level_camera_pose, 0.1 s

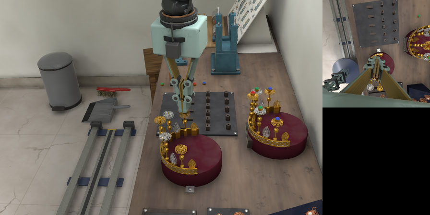R 17 572 836, 1 100 0, 93 0 -36, 0. Camera 730, -5 57 82, 100 8 0
R504643459501600500593500464000

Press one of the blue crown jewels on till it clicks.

R504648459500600500593500464000
